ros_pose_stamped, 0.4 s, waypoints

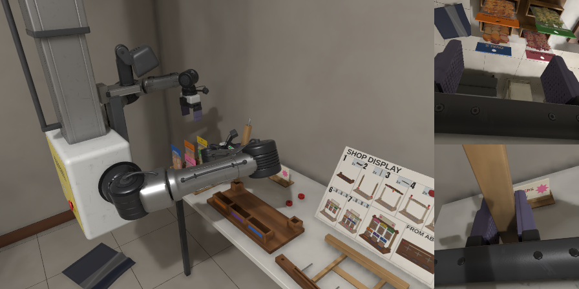R 584 -66 219, 99 1 -13, -1 -99 -14, 21. L 518 230 304, 0 0 -100, 0 -100 0, 94. Camera -167 -934 801, 52 73 -44, 80 -59 -4
right_pose: {position: {x: 0.5835, y: -0.0663, z: 0.2185}, orientation: {x: -0.751, y: 0.050, z: -0.657, w: 0.051}}
right_gripper: {position: 0.0214}
left_pose: {position: {x: 0.5178, y: 0.2300, z: 0.3039}, orientation: {x: 1.000, y: 0.000, z: 0.000, w: 0.000}}
left_gripper: {position: 0.0940}

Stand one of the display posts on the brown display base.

right_pose: {position: {x: 0.5835, y: -0.0663, z: 0.2149}, orientation: {x: -0.751, y: 0.051, z: -0.656, w: 0.051}}
right_gripper: {position: 0.0093}
left_pose: {position: {x: 0.5180, y: 0.2301, z: 0.3039}, orientation: {x: 1.000, y: 0.000, z: 0.000, w: 0.000}}
